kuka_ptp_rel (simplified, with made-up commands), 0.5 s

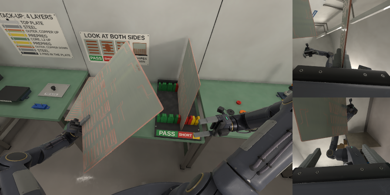R joints 60 37 5 100 35 100 -65, 314 -326 367, 11 99 -8, 1 -8 -100, 110. L joints 40 91 29 57 -121 -106 -48, 541 167 306, 6 -74 67, -5 67 74, 2. Torso joints 591. Base. Head -14 47. Camera 51 -20 924, 66 -16 -73, -24 -97 0

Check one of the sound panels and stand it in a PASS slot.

R: PTP_REL {A1 -0.44, A2 -0.82, A3 0.17, A4 0.43, A5 0.51, A6 -0.55, A7 0.47}
L: PTP_REL {A1 -0.45, A2 0.44, A3 0.22, A4 -0.54, A5 0.11, A6 -0.63, A7 0.56}
L: GRIP(0.3)
